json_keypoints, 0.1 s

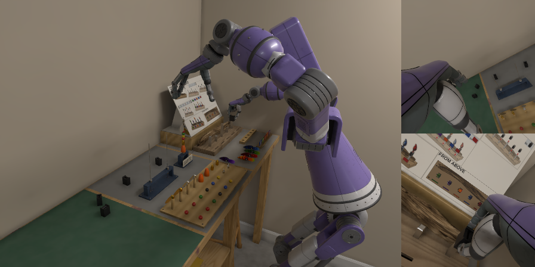R 495 -575 106, 15 -1 -99, 98 -14 15, 14, tips 15 26 124, 15 65 126, 7 45 62, -10 42 56. L 433 299 463, 0 0 -100, -100 0 0, 96, tips 15 12 123, 21 -106 124, 4 -106 125, -13 -107 122. Base. Camera 118 1155 711, 30 -88 -38, -94 -33 3
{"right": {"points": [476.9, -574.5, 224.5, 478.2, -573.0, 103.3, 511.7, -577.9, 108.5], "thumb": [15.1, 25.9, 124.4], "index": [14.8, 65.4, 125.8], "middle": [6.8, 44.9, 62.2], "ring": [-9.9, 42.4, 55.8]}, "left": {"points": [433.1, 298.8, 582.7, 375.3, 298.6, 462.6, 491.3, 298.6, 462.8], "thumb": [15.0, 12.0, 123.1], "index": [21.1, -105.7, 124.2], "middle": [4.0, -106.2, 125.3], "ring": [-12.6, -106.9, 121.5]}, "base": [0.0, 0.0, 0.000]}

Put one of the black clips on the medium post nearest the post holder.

{"right": {"points": [476.8, -575.4, 219.8, 485.0, -574.9, 99.7, 504.7, -577.8, 102.7], "thumb": [15.6, 36.6, 121.9], "index": [16.2, 55.1, 123.1], "middle": [6.8, 45.0, 62.1], "ring": [-9.9, 42.4, 55.7]}, "left": {"points": [433.2, 298.8, 582.7, 375.4, 298.6, 462.6, 491.4, 298.6, 462.8]}, "base": [0.0, 0.1, 0.000]}
